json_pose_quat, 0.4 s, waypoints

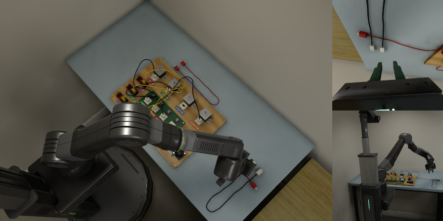R 563 -473 97, 53 -8 -84, -12 98 -16, 31. Base. Camera 230 -498 1237, 20 32 -93, 74 -67 -7
{"arm": {"position": [0.563, -0.473, 0.097], "rotation": [0.274, -0.080, 0.956, -0.062], "gripper": 0.031}, "base": [0.000, 0.000, 0.000]}

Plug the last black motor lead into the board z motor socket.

{"arm": {"position": [0.574, -0.504, 0.055], "rotation": [0.385, 0.035, 0.922, -0.020]}}
